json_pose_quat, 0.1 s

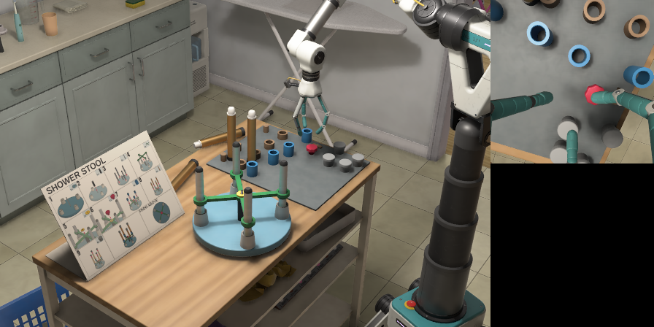R 239 -522 133, 0 1 -100, -99 -16 -1, 58, tips 0 -36 200, 30 18 199, -31 18 199. Base. Camera 1615 1197 1383, -46 -71 -54, -84 54 0
{"arm": {"position": [0.239, -0.522, 0.133], "rotation": [0.004, -0.762, 0.648, 0.001], "gripper": 0.058, "thumb": [0.000, -0.036, 0.200], "index": [0.030, 0.018, 0.199], "middle": [-0.031, 0.018, 0.199]}, "base": [0.000, 0.000, 0.000]}

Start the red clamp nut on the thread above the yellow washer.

{"arm": {"position": [0.215, -0.534, 0.118], "rotation": [0.002, -0.816, 0.577, 0.002], "thumb": [0.000, -0.036, 0.199], "index": [0.031, 0.018, 0.199], "middle": [-0.030, 0.017, 0.199]}}
